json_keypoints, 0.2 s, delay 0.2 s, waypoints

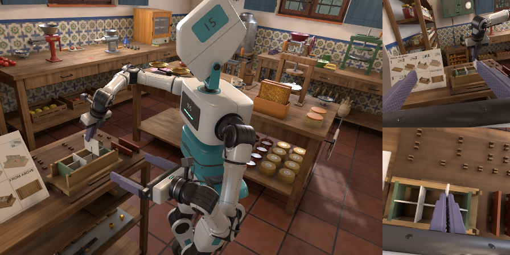R 535 -233 180, 25 -35 -90, -81 -59 0, 3. L 420 257 348, 56 -82 -9, -82 -57 -2, 128. Base. Camera 539 938 853, -36 -81 -46, -93 35 10
{"right": {"points": [505.0, -191.1, 288.6, 544.6, -226.0, 180.2, 526.0, -239.6, 180.3]}, "left": {"points": [352.5, 355.2, 359.5, 359.2, 214.9, 347.3, 481.3, 298.6, 349.7]}, "base": [0.0, 0.0, 0.000]}

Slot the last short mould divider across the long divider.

{"right": {"points": [504.5, -191.4, 280.6, 543.4, -226.8, 172.3, 527.2, -238.8, 172.2]}, "left": {"points": [351.1, 354.9, 359.5, 358.5, 214.7, 347.1, 480.2, 299.0, 349.7]}, "base": [0.1, -0.1, -0.001]}
